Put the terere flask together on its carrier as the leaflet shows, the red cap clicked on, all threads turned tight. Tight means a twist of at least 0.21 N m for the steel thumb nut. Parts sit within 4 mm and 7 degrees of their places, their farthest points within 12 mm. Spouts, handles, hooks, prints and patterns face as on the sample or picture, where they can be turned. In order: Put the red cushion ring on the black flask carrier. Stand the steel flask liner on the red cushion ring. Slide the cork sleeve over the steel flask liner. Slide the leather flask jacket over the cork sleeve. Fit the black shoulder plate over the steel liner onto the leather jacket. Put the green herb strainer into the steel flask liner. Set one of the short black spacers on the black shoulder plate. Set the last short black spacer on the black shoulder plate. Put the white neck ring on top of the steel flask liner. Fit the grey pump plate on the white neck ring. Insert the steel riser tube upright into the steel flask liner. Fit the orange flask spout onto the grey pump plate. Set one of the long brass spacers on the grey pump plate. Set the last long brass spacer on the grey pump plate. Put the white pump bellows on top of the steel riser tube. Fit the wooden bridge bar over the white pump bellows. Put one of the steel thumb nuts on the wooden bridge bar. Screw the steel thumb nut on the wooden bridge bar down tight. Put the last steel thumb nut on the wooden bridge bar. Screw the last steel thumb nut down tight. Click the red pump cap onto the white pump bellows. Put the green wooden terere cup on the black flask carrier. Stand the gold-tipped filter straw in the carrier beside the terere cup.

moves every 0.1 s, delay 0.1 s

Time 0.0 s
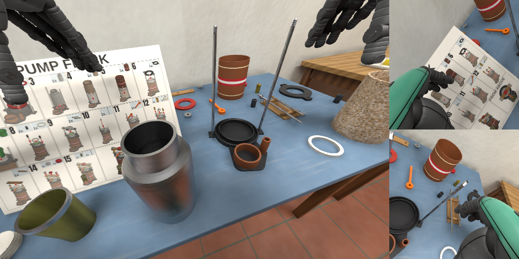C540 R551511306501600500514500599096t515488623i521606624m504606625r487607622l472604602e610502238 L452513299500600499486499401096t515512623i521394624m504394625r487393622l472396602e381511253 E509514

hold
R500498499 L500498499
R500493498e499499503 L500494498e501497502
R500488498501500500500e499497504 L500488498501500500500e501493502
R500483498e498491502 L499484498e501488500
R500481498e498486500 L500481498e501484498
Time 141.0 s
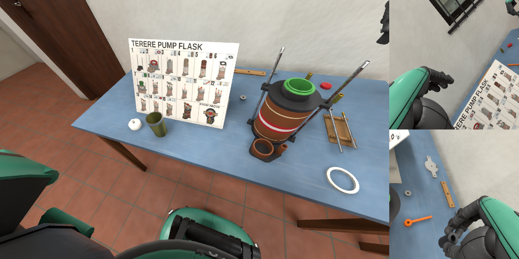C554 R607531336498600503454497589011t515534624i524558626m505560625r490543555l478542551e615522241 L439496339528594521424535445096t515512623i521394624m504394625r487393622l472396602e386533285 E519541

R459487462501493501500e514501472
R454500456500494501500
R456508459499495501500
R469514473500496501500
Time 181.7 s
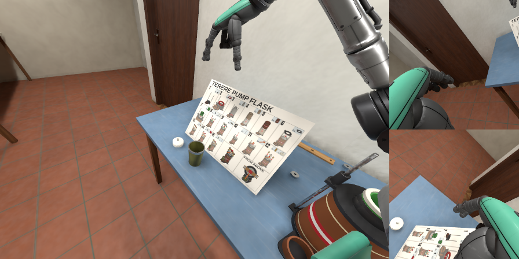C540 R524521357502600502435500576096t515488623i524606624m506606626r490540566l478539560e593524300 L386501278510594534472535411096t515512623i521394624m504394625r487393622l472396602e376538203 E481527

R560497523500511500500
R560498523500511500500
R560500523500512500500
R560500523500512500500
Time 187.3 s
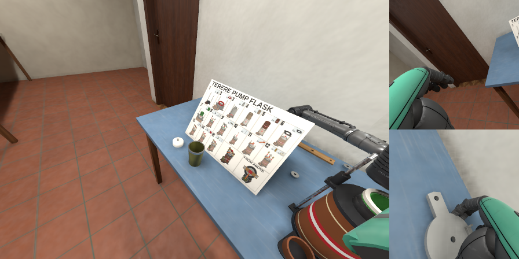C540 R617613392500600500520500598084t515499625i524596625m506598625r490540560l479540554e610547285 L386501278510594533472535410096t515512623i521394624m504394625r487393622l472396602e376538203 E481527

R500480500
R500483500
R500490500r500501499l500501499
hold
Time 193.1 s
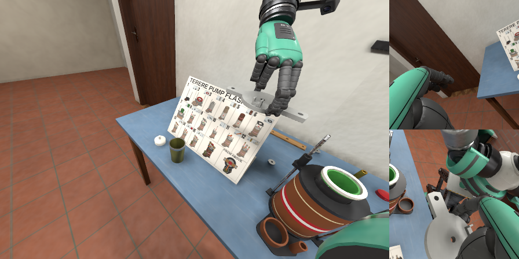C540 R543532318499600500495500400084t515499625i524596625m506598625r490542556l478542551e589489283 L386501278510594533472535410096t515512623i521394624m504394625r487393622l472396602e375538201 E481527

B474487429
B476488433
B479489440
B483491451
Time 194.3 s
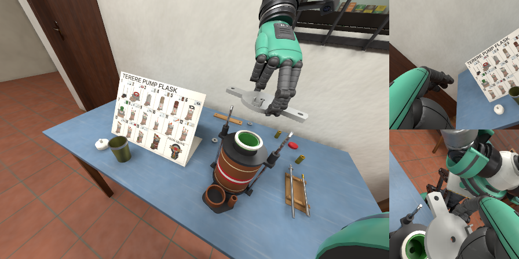C540 R543532318499600500495500400084t515499625i524596625m506598625r490542556l478542551e592489280 L386501278510594533472535410096t515512623i521394624m504394625r487393622l472396602e376538203 E481527

hold
R504504501
R508509502499500500500
R508514501
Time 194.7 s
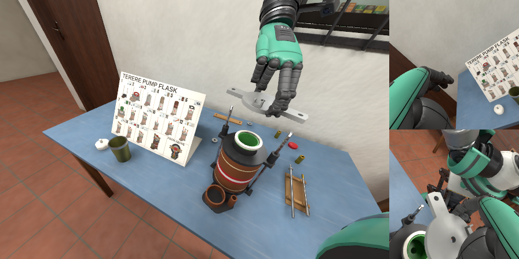C540 R544533319499600500495500400084t515498624i524596625m506598625r490543556l478542551e593489280 L386501278510594533472535410096t515512623i521394624m504394625r487393622l472396602e376538203 E481527

R504516500e509513505
R501511500e506510505
Re502504502
hold
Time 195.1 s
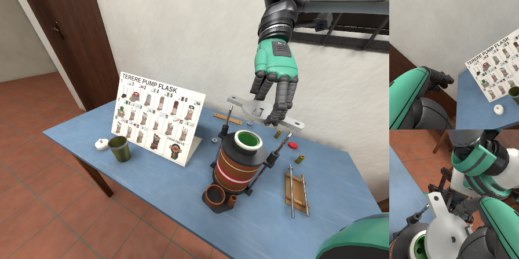C540 R545538319499600499495499400084t515498624i524596625m506598625r490543556l478542551e596493282 L386501278510594533472535410096t515512623i521394624m504394625r487393622l472396602e376538203 E481527

hold
hold
R500505499
R500510499e505509504
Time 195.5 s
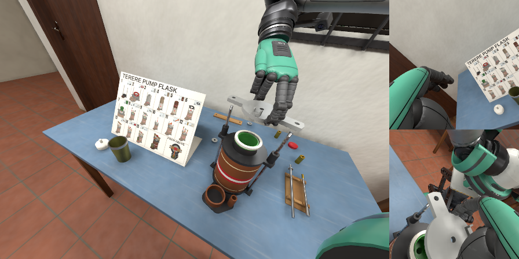C540 R545538319499600500495500400084t515498624i524596625m506598625r490543556l478542551e596493282 L386501278510594534472535410096t515512623i521394624m504394625r487393622l472396602e376538203 E481527

R501512500e506512505
R501509500e505510504
R500504500t502524501
hold
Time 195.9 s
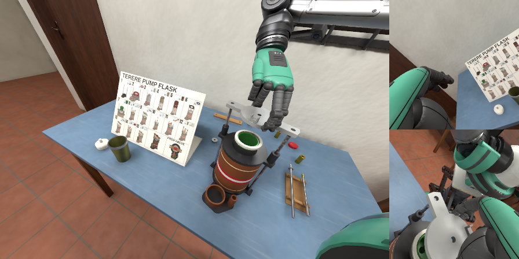C540 R545543319499600499495499400084t515498624i524596625m506598625r490543556l478542551e598497283 L386501278510594533472535410096t515512623i521394624m504394625r487393622l472396602e376538203 E481527

hold
hold
hold
R500506500e503507503
R500512499499500501500e505512505
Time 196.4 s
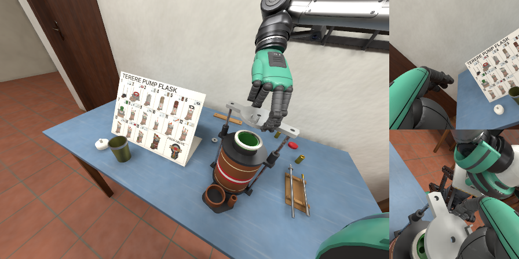C540 R545543319499600499495499400084t516498625i524596625m506598625r490543556l478542551e598497284 L386501278510594533472535410096t515512623i521394624m504394625r487393622l472396602e376538203 E481527

R500510499e504510504
R500503500500500500500
hold
hold
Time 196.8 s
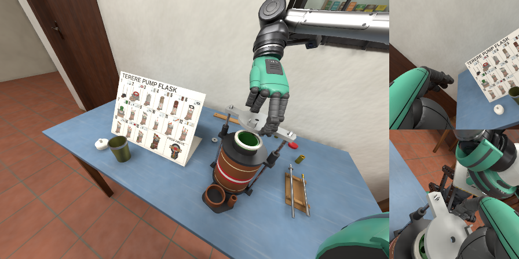C540 R545546319498600499496499400084t516498625i524596625m506598625r490543556l478542551e599501285 L386501278510594533472535410096t515512623i521394624m504394625r487393622l472396602e376538203 E481527

hold
Rt500524500
R500503500
R500509500e504510504
R500516500e507518506
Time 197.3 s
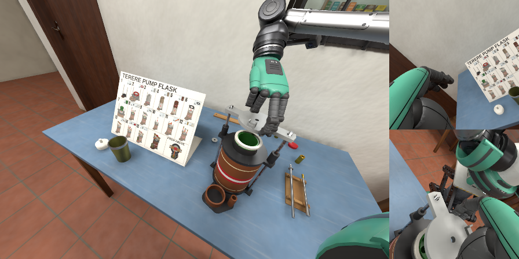C540 R545547319499600499496499400084t515498625i524596625m506598625r490543556l478542551e599501285 L386501278510594533472535410096t515512623i521394624m504394625r487393622l472396602e376538203 E481527

R500519500e507519506
R500520499e506516504
R500519499e504514504
R500517499e504513503
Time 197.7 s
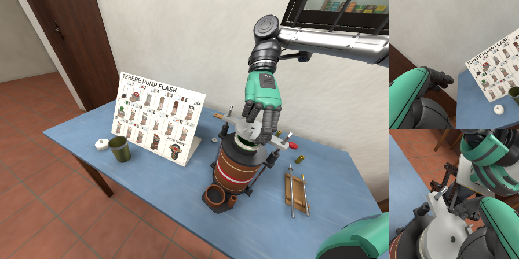C540 R545554319499600499496499400084t515498624i524596625m506598625r490543556l478542551e602508287 L386501278510594533472535410096t515512623i521394624m504394625r487393622l472396602e376538203 E481527

R500513500e503512503
R500508500e502508502
hold
hold
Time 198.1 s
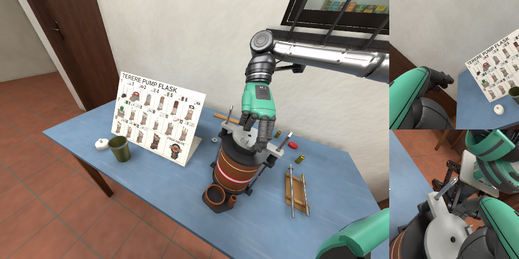C540 R545560319499600499496499400084t515498624i524596625m506598625r490543556l478542551e603513289 L386501278510594533472535410096t515512623i521394624m504394625r487393622l472396602e376538203 E481527

hold
Rt500512501i500494501m500494500
Rt501500500i500500501m500499500
Rt500499500i500501500m500501500
Rt500499500i500501500m500502500
Rt500499500i500502499m500502500
Rt500498500i500503500m500503500
Rt500493499i500506499m500506500r500499504l500499503
Rm500505500
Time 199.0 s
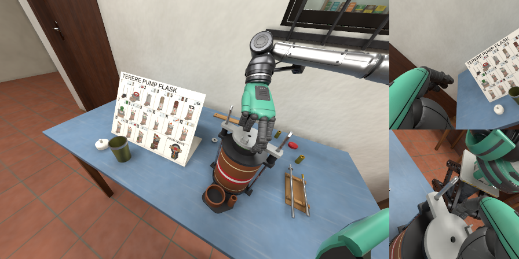C540 R545560319499600499496499400091t515495624i524600625m506601625r490543556l478542551e603513289 L386501278510594533472535410096t515512623i521394624m504394625r487393622l472396602e376538203 E481527

Ri499503499r500498507l501498506
Rl501500503
Ri500501500r500501503l500500503
Rr500500502l500500502
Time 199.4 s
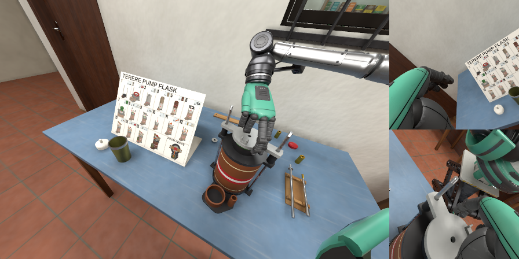C540 R545560319499600499496499400096t515488623i524604624m506606625r490541563l478540556e603513289 L386501278510594534472535410096t515512623i521394624m504394625r487393622l472396602e376538203 E481527

Rr500500502
hold
Rr500500501l501500501
Rr500499501
hold
Rl500499501
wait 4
R500495500
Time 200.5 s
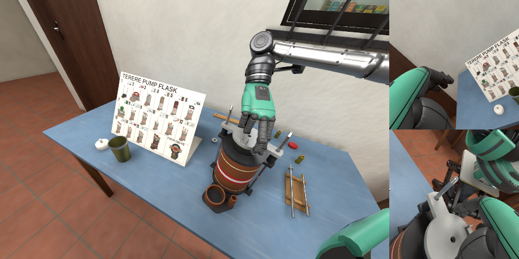C540 R545560319499600499496499400096t515488623i524605624m506606625r490540566l478539560e603513289 L386501278510594533472535410096t515512623i521394624m504394625r487393622l472396602e376538203 E481527

R500485500
R500478500
R500476499
R500481499
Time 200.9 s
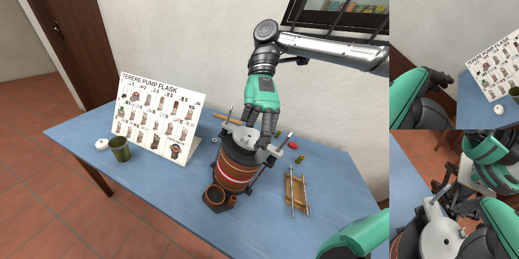C540 R545554319498600499496499400096t515488623i524605624m506606625r490540566l478539560e603512288 L386501278510594533472535410096t515512623i521394624m504394625r487393622l472396602e376538203 E481527

R500490500
hold
hold
hold
hold
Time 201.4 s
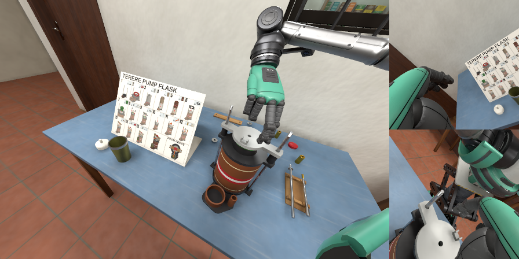C540 R545550319499600499496499400096t515488623i524605624m506606625r490540566l478539560e602510288 L386501278510594533472535410096t515512623i521394624m504394625r487393622l472396602e376538203 E481527

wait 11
R506497505501506498500t500508501i500493501m500496500
R513495511502512496500t500514501i500487501m500491500
R522493518503521493500t500515501i500486501m500487500
R529492523503528491500t499513500i500488500m500488500
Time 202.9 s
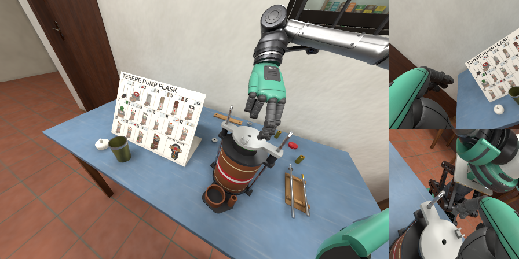C540 R548549321501600500487500401088t516496624i524597625m506601625r490540566l478539560e603511288 L386501278510594534472535410096t515512623i521394624m504394625r487393622l472396602e376538203 E481527

R532494523501532492500t499513500i500488500m500488500
R532497520500533492500t500514500i500489500m500488500
R531500517499534493500t500513500i500488500m500488500
R530503513497534495500t500510500i500488500m500488500
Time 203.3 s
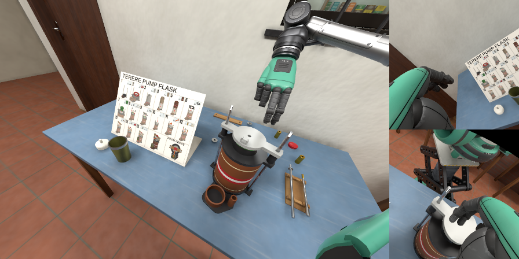C540 R561547330513599499447506416055t515513624i524581626m506585625r490540566l478539560e607513285 L386501278510594534472535410096t515512623i521394624m504394625r487393622l472396602e376538203 E481527

R530506509496533497500t500509500i500488500m500488500
R529509506495533498500t500509500i500494500m500488500
R527512503493534500500t500503500i500495500m500495500
R527514499492534501500t500503500i500497500m500495500
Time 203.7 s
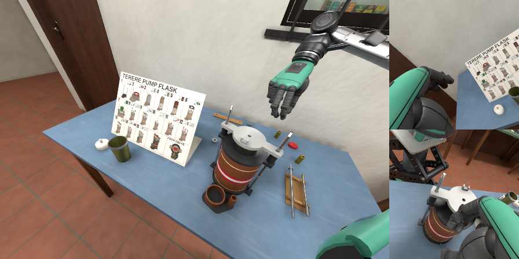C540 R573549334515598485413506451028t515526625i524567626m506569625r490540566l478539560e612519281 L386501278510594534472535410096t515512623i521394624m504394625r487393622l472396602e376538203 E481527

R527516497492533502500t501504499i499496499m500498499
R526517497492533503500t500501500i500499500m500498500
R527519497492533503500t500504499i500497499m500498499
R529522496491533502500t501511497i499494498m500495498r500500497l501501498
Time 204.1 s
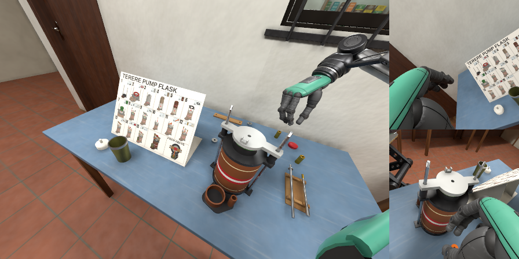C540 R584556333500595469400500498020t515530624i523564625m506565625r490540566l478539560e620530272 L386501278510594534472535410096t515512623i521394624m504394625r487393622l472396602e376538203 E481527

R534532496489530503500t500499500i500501500m500500501r500501500l501500500
R538542498488527504500t500496501r500500501
R538550500488518504500m500502501l500500501
R535554501488509505500
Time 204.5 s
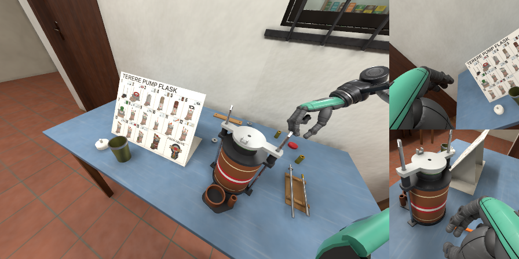C540 R597569331480589459409499542017t515531624i523563625m506564625r490540566l479539559e624541262 L386501278510594534472535411096t515512623i521394624m504394625r487393622l472396602e376538203 E481527

R531555502490503504500
R527553503492500504500e483488536
R517543502495499502500e483497535
R508533501e488507522
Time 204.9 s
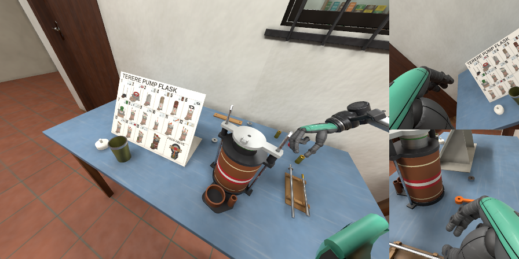C540 R610591331470580448413499549020t515529624i524564625m506564625r490540566l479539559e620536271 L386501278510594534472535411096t515512623i521394624m504394625r487393622l472396602e376538203 E481527

R502518500499500500500
hold
hold
hold
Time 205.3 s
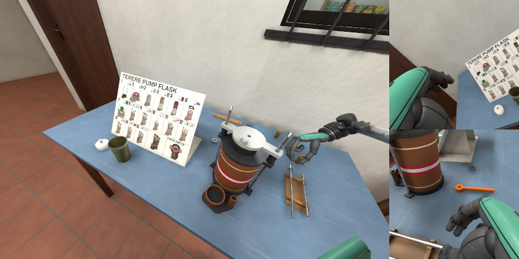C540 R612600331469578445413500549020t515529624i524564625m506564625r490540566l479539559e617539278 L386501278510594534472535411096t515512623i521394624m504394625r487393622l472396602e376538203 E481527

hold
hold
R502508501
R502517502
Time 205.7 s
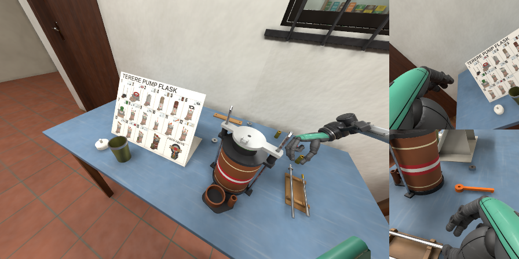C540 R612600331470578445413500549020t515529624i524564625m506564625r490540566l479539559e617539277 L386501278510594533472535410096t515512623i521394624m504394625r487393622l472396602e376538203 E481527

R501521503
R501520502e492513508
R501518500e494513505
R501515499e495511504
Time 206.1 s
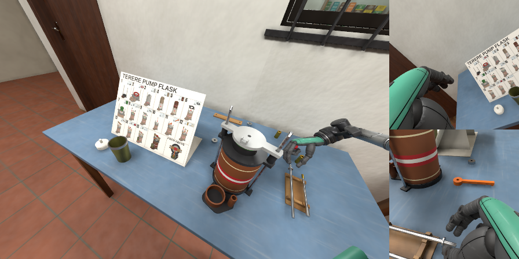C540 R613608332469578445413500549020t515529624i524564625m506564625r490540566l479539559e613543282 L386501278510594533472535410096t515512623i521394624m504394625r487393622l472396602e376538203 E481527

R500508500501499500500
hold
hold
hold
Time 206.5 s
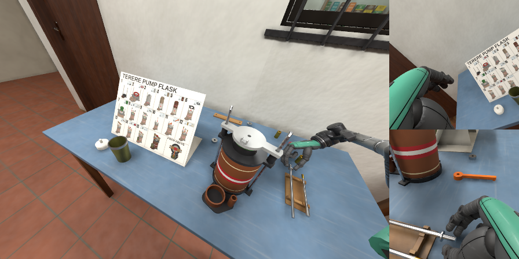C540 R613612332470578446412500548020t515529624i524564625m506564625r490540566l479539559e612546283 L386501278510594533472535410096t515512623i521394624m504394625r487393622l472396602e376538203 E481527

hold
Rt500503500i500498500m500498500
Rt500505500i500496500m500496500
Ri500496500m500496500
Rt500504500i500496500m500496500
Rt500504500i500496500m500496500
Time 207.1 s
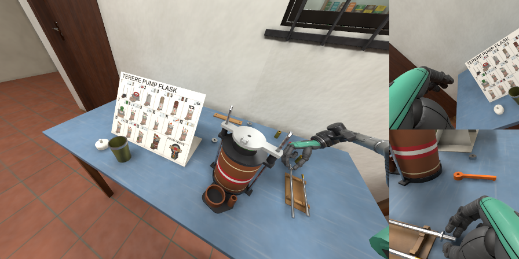C540 R613612332470578446412500548013t515533624i524561625m506561625r490540566l479539559e612546283 L386501278510594533472535410096t515512623i521394624m504394625r487393622l472396602e376538203 E481527

Ri500495500m500496500
Rt500504500i500495500m500495500
Rt499504500i500495500m500495500
Rt499499500i500500499m500495500
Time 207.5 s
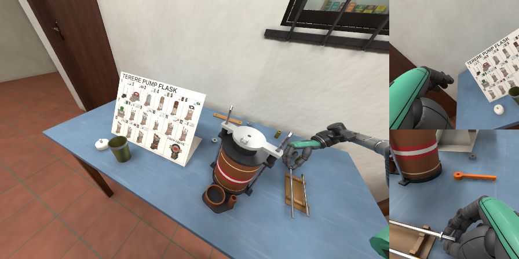C540 R613612332470578446412500548005t516537625i524556626m506556625r490540566l479539559e612546283 L386501278510594533472535410096t515512623i521394624m504394625r487393622l472396602e376538203 E481527

Rt500504498i499498499m500499499r500500499
Rt500507498i499498499r500500497l500500498
Ri499497500m500499499
Rm500498499r500500497l501500497
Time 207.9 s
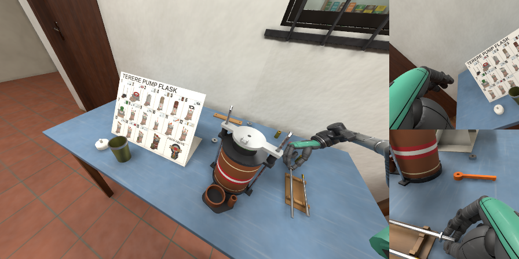C540 R613612332470578446412500548004t515537624i524556626m506555626r490540565l479539559e612546283 L386501278510594533472535410096t515512623i521394624m504394625r487393622l472396602e376538203 E481527

R499497499i499496499r500500497
R499494499t500504499r500501498l500501498
R499489499
R499485498i500497499r500501499
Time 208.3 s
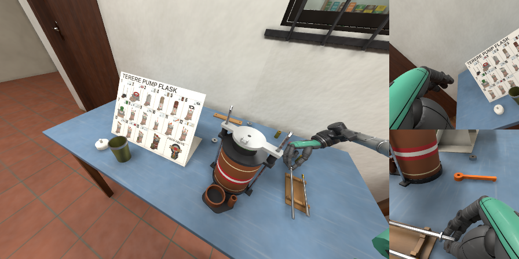C540 R613611332470578445412500548003t515537625i523556626m506555626r490540561l479540556e613545282 L386501278510594533472535410096t515512623i521394624m504394625r487393622l472396602e376538203 E481527

R498479496
R497475494
R496471492
R495467491
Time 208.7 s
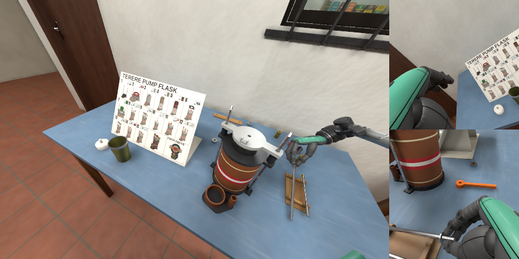C540 R612603330470578446412500548003t515538625i524555626m506555625r490541561l478540555e617541276 L386501278510594533472535410096t515512623i521394624m504394625r487393622l472396602e376538203 E481527

R493465488
R492465486500500500500
R491465484501500499500
R490466482503500499500t501505499m500496499
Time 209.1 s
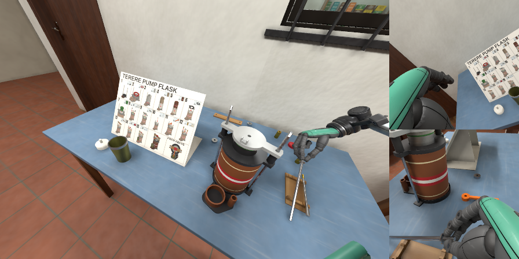C540 R609589326471579446412500548002t515538625i524554625m506555625r490541561l478540555e623538265 L386501278510594533472535410096t515512623i521394624m504394625r487393622l472396602e376538203 E481527

R489467479505500498500
R488469478506500497500t500505498
R488470478507500496500i500498499m499497498l501500499
R488471478509500495500r500501499
